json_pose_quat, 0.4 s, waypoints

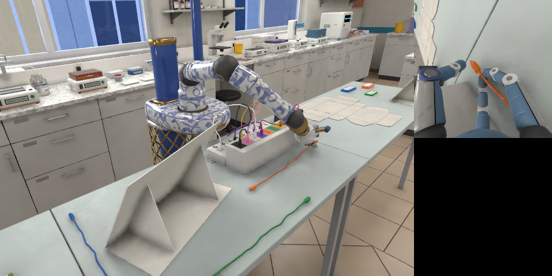R 582 269 33, -2 73 -68, 2 -68 -73, 24, tips 0 -44 147, 7 4 147, -7 4 146. Base. Camera 1106 -790 593, -70 58 -42, 66 75 -4
{"arm": {"position": [0.582, 0.269, 0.033], "rotation": [0.398, -0.917, -0.013, 0.007], "gripper": 0.024, "thumb": [0.000, -0.044, 0.147], "index": [0.007, 0.004, 0.147], "middle": [-0.007, 0.004, 0.146]}, "base": [0.000, 0.000, 0.000]}

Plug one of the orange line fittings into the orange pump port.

{"arm": {"gripper": 0.018, "thumb": [0.000, -0.035, 0.150], "index": [0.007, 0.004, 0.146], "middle": [-0.006, 0.003, 0.146]}}
